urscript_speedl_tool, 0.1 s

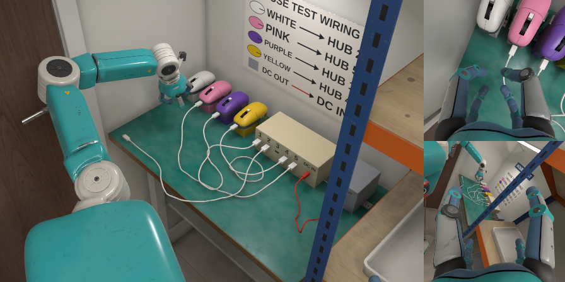R 206 632 315, -17 15 97, 98 9 16, 126, tips 0 -73 123, 72 0 123, 0 72 123, -72 0 123. L -109 907 1172, 11 91 40, 91 -25 33, 35, tips 0 24 123, 25 0 123, 0 -24 123, -24 0 123. Base. Camera 1011, 0 68 73, 100 0 0

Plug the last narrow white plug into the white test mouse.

speedl(in_tool([0.000, 0.000, 0.000, 0.00, 0.00, 0.00]), a=5) # right
rq_move(0) # right
set_thumb([0.000, 0.000, 0.000]) # right
set_index([0.000, 0.000, 0.000]) # right
set_middle([0.000, 0.000, 0.000]) # right
set_ring([0.000, 0.000, 0.000]) # right
speedl(in_tool([0.000, -0.124, -0.040, 0.07, 0.09, -0.77]), a=5) # left
rq_move(185) # left
set_thumb([0.000, 0.000, 0.000]) # left
set_index([0.000, 0.000, 0.000]) # left
set_middle([0.000, 0.000, 0.000]) # left
set_ring([0.000, 0.000, 0.000]) # left
set_base([0.000, 0.000, 0.00])
